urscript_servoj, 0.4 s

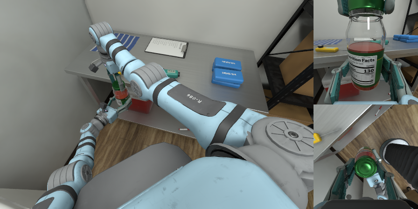R joints 73 -14 33 -4 -106 95, 554 -91 151, 0 0 -100, -99 -12 0, 59. L joints 36 -12 29 93 -49 63, 553 -88 34, 52 -85 -11, -85 -52 0, 74. Torso joints 410. Camera 85 -36 600, 50 -28 -82, -49 -87 0
servoj([1.2729, -0.2391, 0.5772, -0.0700, -1.8532, 1.6626]) # right
rq_move(130) # right
servoj([0.6260, -0.2050, 0.5057, 1.6315, -0.8492, 1.1010]) # left
rq_move(98) # left
set_torso([0.410])

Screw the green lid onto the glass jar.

servoj([1.2564, -0.2392, 0.6054, -0.0729, -1.8649, 1.9930]) # right
rq_move(150) # right
servoj([0.6116, -0.2072, 0.5375, 1.6203, -0.8434, 1.1174]) # left
rq_move(119) # left
